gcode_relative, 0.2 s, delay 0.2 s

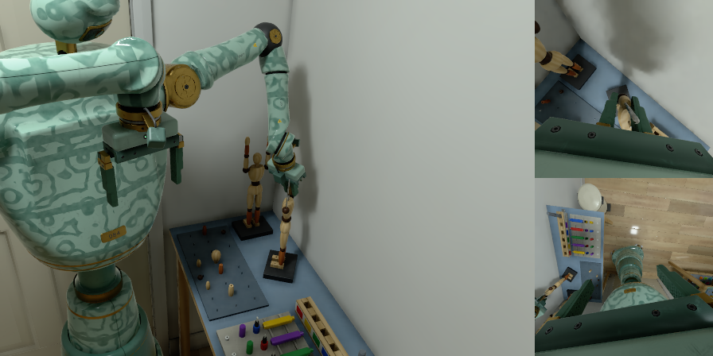R 348 -18 645, 0 1 -100, 0 -100 -1, 110. L 130 595 296, -4 38 -93, 99 13 1, 22. Base. Camera 965 -336 1080, -61 60 -51, 67 74 7

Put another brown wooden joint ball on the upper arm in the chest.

T2 G91 G1 X-0.7 Y0.3 Z10.3
